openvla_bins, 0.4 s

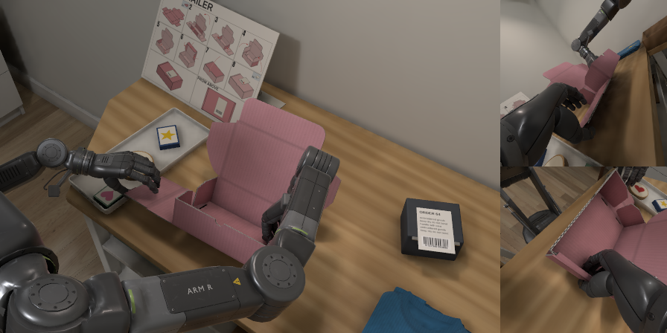R 78 180 1187, 20 91 37, -83 -4 56, 6, tips 15 45 123, 21 66 124, 4 67 123, -13 65 121, -27 66 109. L -252 60 1285, 59 58 55, -80 35 49, 49, tips 15 -14 124, 21 -79 126, 4 -79 125, -13 -80 122, -27 -82 109. Base. Camera 1047, -1 -68 -74

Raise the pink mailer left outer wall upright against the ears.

124 138 130 162 146 113 0 128 128 128 128 128 128 128 128 128 128 128 128 128 127 128 130 129 121 130 125 138 131 128 128 128 128 128 128 128 128 128 128 128 128 128 128 128 128 128 128
